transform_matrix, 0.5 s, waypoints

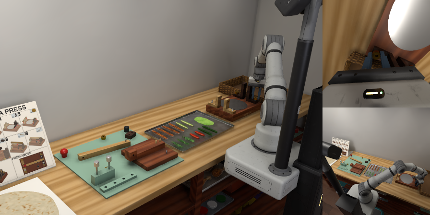R 468 -523 85, 0 0 -100, 86 50 0, 23. Base. Camera -616 1355 890, 66 -64 -40, -69 -73 4
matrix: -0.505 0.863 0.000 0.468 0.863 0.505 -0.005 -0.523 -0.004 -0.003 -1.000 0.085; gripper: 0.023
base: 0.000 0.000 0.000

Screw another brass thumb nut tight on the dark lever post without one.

matrix: 0.613 0.790 0.010 0.469 0.790 -0.613 -0.008 -0.524 -0.001 0.013 -1.000 0.082; gripper: 0.000
